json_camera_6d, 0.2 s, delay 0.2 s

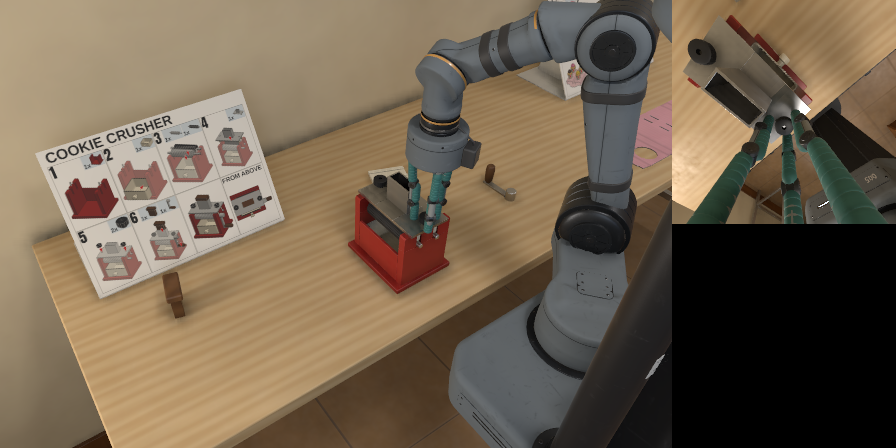R 168 -13 1074, 0 74 68, 85 -36 39, 32. Base. Camera 872, -1 -74 -67
{"arm": {"position": [0.168, -0.013, 1.074], "rotation": [-0.526, -0.574, 0.628, 0.850, -0.358, 0.385], "gripper": 0.032}, "base": [0.000, 0.000, 0.000]}

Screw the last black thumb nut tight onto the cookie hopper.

{"arm": {"position": [0.168, -0.013, 1.074], "rotation": [-0.533, -0.568, 0.627, 0.846, -0.363, 0.391], "gripper": 0.018}, "base": [0.000, 0.000, 0.000]}
